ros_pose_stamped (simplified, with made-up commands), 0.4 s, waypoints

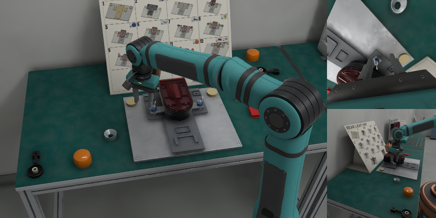R 582 312 103, 0 -1 -100, 58 82 0, 46. Base. Camera -447 483 1035, 71 -17 -68, -23 -97 1
pose: {position: {x: 0.5815, y: 0.3120, z: 0.1027}, orientation: {x: 0.302, y: 0.953, z: -0.002, w: 0.002}}
gripper: {position: 0.0463}
base: {forward: 0.0000, left: 0.0000, turn_left: 0.000}

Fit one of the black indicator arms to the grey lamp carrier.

pose: {position: {x: 0.5590, y: 0.4101, z: 0.0966}, orientation: {x: -0.136, y: 0.991, z: 0.001, w: -0.002}}
base: {forward: 0.0000, left: -0.0001, turn_left: 0.000}
